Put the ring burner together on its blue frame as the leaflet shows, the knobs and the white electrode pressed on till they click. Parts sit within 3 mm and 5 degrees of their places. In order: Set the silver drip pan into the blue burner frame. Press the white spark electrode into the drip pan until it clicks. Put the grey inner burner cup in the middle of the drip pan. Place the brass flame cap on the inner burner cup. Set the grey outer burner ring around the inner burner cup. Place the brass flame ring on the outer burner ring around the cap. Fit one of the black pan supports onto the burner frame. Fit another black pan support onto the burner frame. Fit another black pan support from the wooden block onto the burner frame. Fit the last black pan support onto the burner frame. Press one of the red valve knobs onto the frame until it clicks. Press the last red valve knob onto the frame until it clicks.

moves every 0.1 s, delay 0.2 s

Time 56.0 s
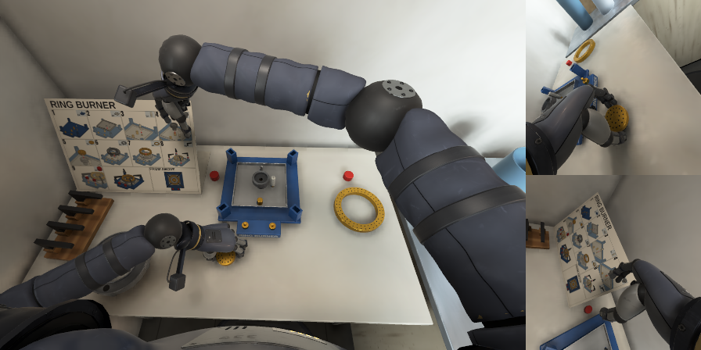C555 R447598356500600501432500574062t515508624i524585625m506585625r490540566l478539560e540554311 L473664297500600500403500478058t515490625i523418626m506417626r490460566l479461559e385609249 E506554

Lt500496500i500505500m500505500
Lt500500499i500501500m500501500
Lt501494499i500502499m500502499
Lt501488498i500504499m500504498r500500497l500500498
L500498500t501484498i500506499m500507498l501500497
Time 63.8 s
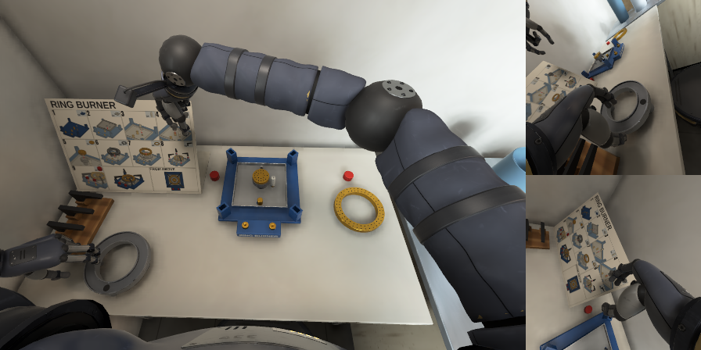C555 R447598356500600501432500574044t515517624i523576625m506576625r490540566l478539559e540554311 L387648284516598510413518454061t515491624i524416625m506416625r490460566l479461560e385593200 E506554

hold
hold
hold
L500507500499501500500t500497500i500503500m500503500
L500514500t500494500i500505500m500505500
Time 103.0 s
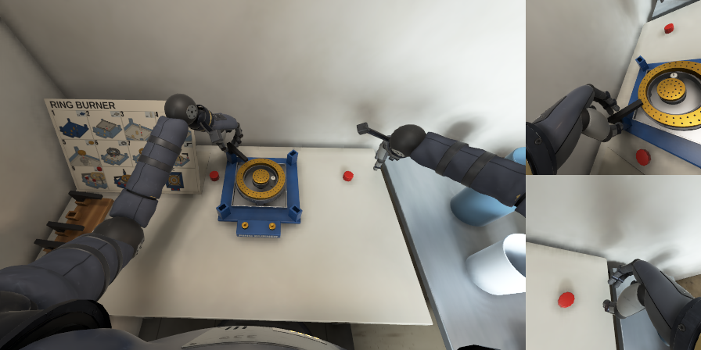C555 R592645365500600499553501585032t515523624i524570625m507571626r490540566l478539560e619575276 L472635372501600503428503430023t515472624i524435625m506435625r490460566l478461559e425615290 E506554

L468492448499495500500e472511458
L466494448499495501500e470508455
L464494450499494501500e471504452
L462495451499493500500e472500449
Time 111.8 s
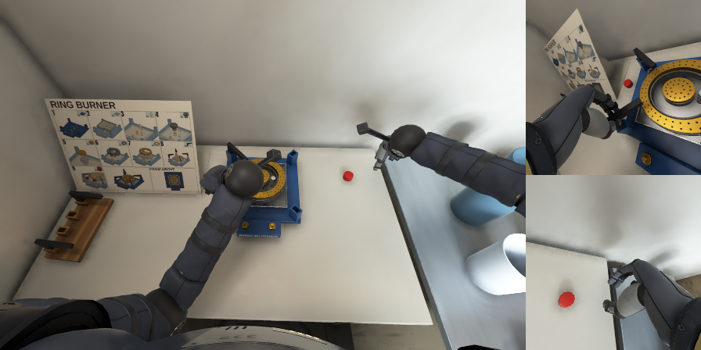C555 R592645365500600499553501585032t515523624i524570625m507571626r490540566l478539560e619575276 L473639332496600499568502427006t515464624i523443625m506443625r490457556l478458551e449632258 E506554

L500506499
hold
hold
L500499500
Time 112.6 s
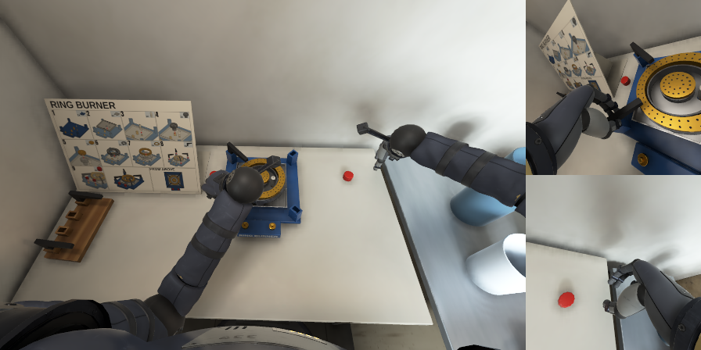C555 R592645365500600499553501585032t515523624i524570625m507571626r490540566l478539560e619575276 L473643331497600499568502427007t515464624i523443625m506442625r490457556l478458551e448632256 E506554

Lt500503500i500497500m500497500
Lt500504500i500496500m500496500
Lt500505500i500495500m500495500r500502504l500501504
Lr500501503l500501503
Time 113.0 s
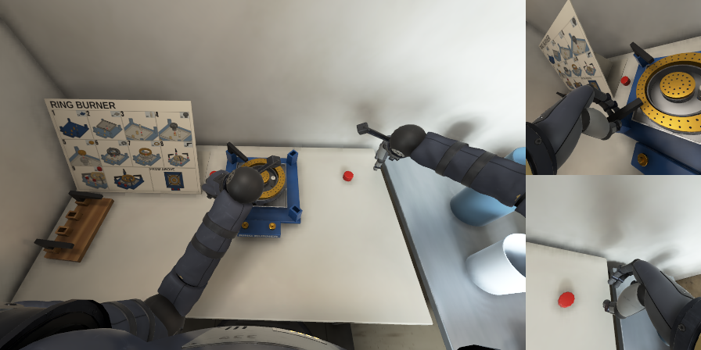C555 R592645365500600499553501585032t515523624i524570625m507571626r490540566l478539560e619575276 L473643332497600499568502427013t514467624i524440625m506440626r490457556l478458551e448632256 E506554

Lr500502507l501502506
Li500499500m500499500r500501504l500500503
Ll500500503
Lr500500502l500500502
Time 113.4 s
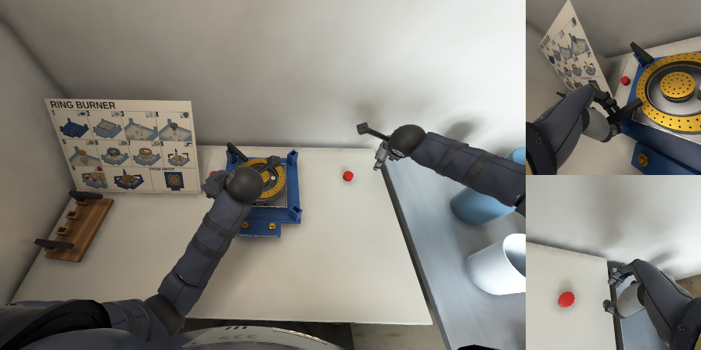C555 R592645365500600499553501585032t515523624i524570625m507571626r490540566l478539560e619575276 L473643332497600499568502427021t514471624i524435625m506435626r490459561l478460555e448632256 E506554

Lr500500502
Lr500500502
L500499500r500500502l500500501
L500491500r500500502
L499481499
L492477498
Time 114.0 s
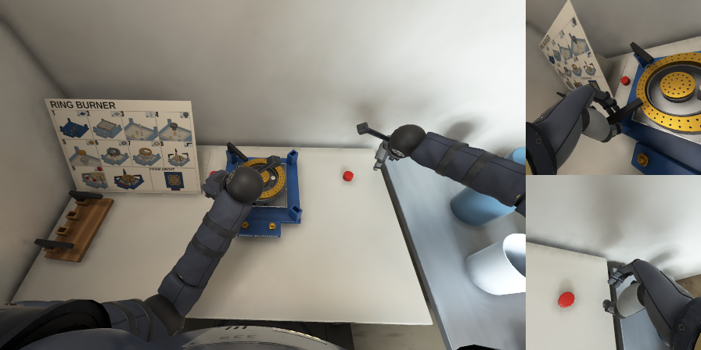C555 R592645365500600499553501585032t515523624i524570625m507571626r490540566l478539560e619575276 L473643331496600499568502427022t514472624i524435625m506435626r490460565l478460558e449632256 E506554

L482478495l501501501e499500500
L466482491e494502490
L453485487e484503484
L445488485e474503483
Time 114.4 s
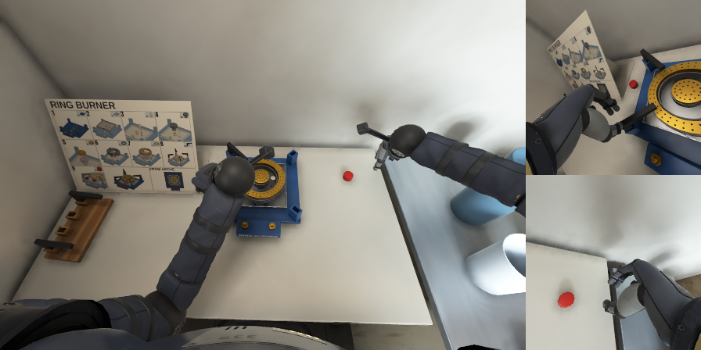C555 R592645365500600499553501585032t515523624i524570625m507571626r490540566l478539560e619575276 L468634330497600499568502427022t514472624i524435625m506435626r490460566l479461559e449632258 E506554

L442491484e468502482
L441494484500497500500e468501481
L441495484501493500500e472499481
L442497484502485499500e481499483
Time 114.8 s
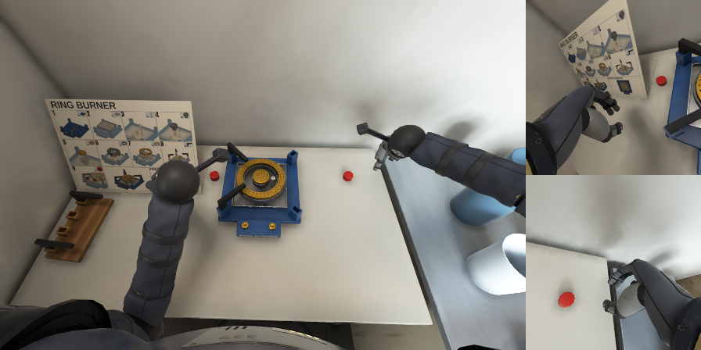C555 R592645365500600499553501585032t515523624i524570625m507571626r490540566l478539560e619575276 L443629323497600500568502427022t514472624i524435625m506435626r490460566l479461560e439633250 E506554

L442498484502477498500e490499487
L446499485503471498500e497499493
L450501486504468499500e504501499
L455502487504467499500e512502506
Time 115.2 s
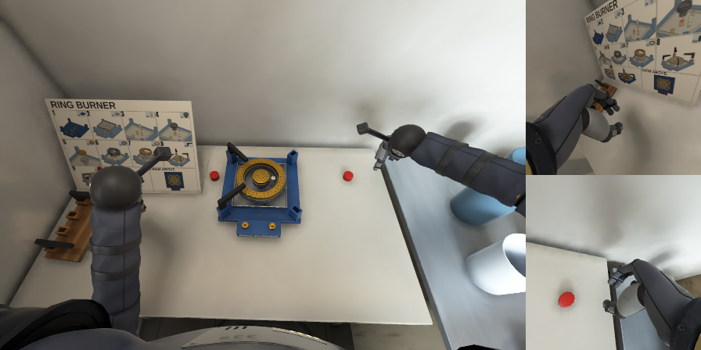C555 R592645365500600499553501585032t515523624i524570625m507571626r490540566l478539560e619575276 L417627316500600502585501448022t514472624i524435625m506435626r490460566l479461560e430633243 E506554

L460502489504467499500e517502513
L463503490505467500500e518501517
L465503490505467501500e515500520
L467503491504467501500e512498523
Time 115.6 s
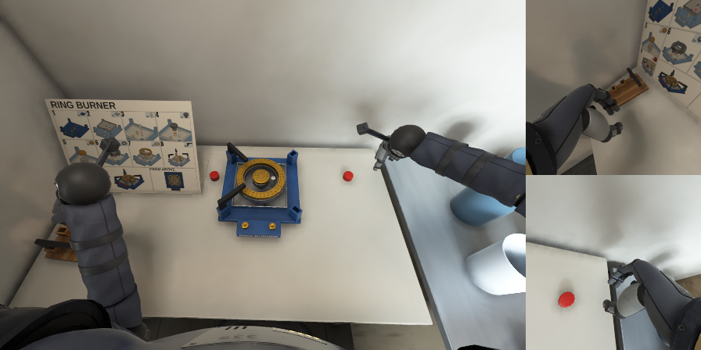C555 R592645365500600499553501585032t515523624i524570625m507571626r490540566l478539560e619575276 L397628311500600509600501495022t514472624i524435625m506435626r490460566l479461560e434633245 E506554

L468504492504467502500e510497525
L470505492504467502500e507496526
L472505492504467503500e504495527
L472505493504467504500e502493528
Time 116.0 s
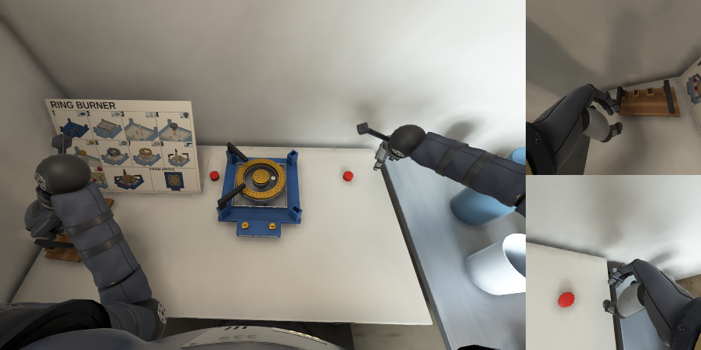C555 R592645365500600499553501585032t515523624i524570625m507571626r490540566l478539560e619575276 L382630307492599514590501543022t514472624i524435625m506435626r490460566l479461560e439632254 E506554

L473506493504467504500e501491530
L473507493503467504500e506487537
L474508494502468504500e510483543
L478510495502471504500e508480541
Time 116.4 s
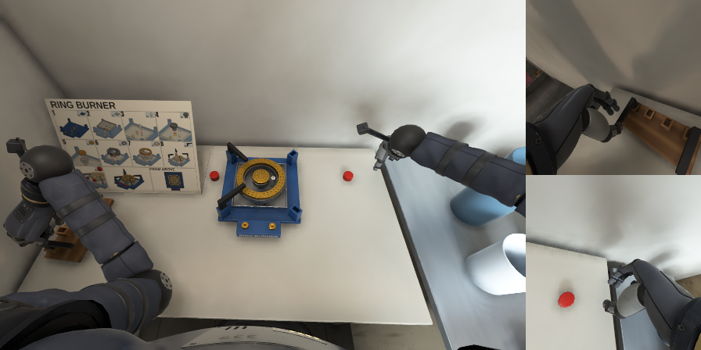C555 R592645365500600499553501585032t515523624i524570625m507571626r490540566l478539560e619575276 L369632303480597513557500582022t514472624i524435625m506435626r490460566l479461560e440630267 E506554

L481512496501474504500e504480536
L486513497501481504500e502484526
L491512498500488502500e499492513
L497507499500494501500
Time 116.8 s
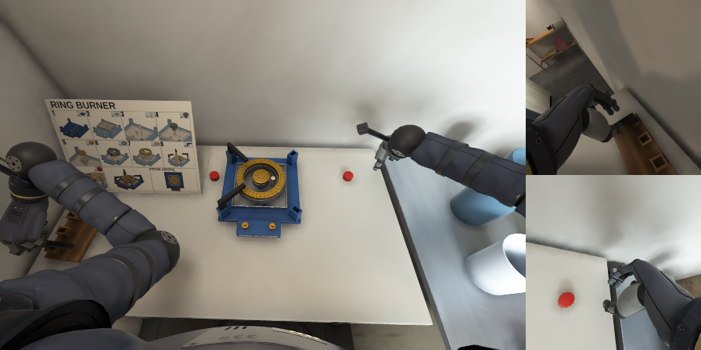C555 R592645365500600499553501585032t515523624i524570625m507571626r490540566l478539560e619575276 L359637300471596505518500598022t514472624i524435625m506435626r490460566l479461560e443621284 E506554

hold
L500500500
hold
hold
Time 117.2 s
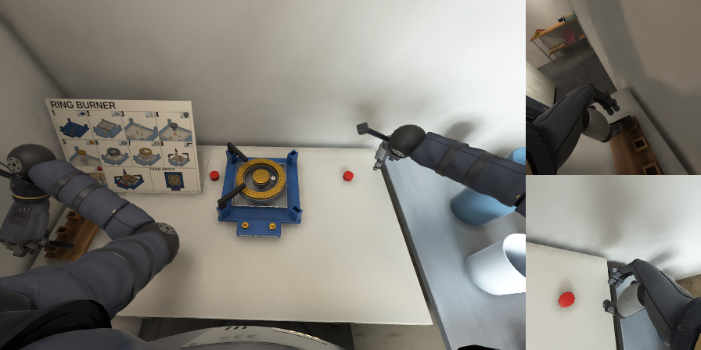C555 R592645365500600499553501585032t515523624i524570625m507571626r490540566l478539560e619575276 L358640300469595503510500599022t514472624i524435625m506435626r490460566l479461560e443619288 E506554

L500507500m500501500
L500513500500501500500t501494499i500503499m500504499r500500499l500500499
L500518500t501499501i500501500m500501500r499500500l500499500
L500519500t501492498i500504499m500504498r500500499l500500499
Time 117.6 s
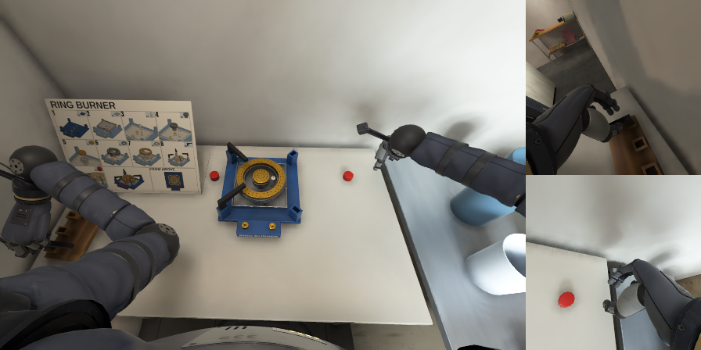C555 R592645365500600499553501585032t515523624i524570625m507571626r490540566l478539560e619575276 L358642300469595503511500599022t514472624i524435625m506435625r490460566l479461560e443619288 E506554

L500515500t500502501i500499501m500499501r500500501l500500501
L500510500m500499500
L500505500
hold
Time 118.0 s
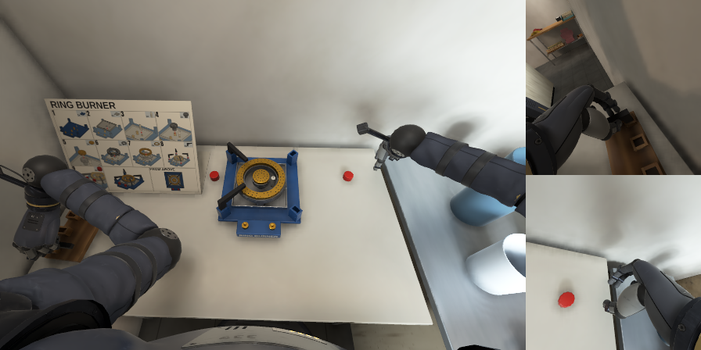C555 R592645365500600499553501585032t515523624i524570625m507571626r490540566l478539560e619575276 L358649300469595503511500599015t515467624i524437625m506438625r490460566l479461559e444621286 E506554

hold
Lt500494500i500506500m500504501
hold
L500500500t500494500i500507500m500505500
Lt500495500i500507500m500506500
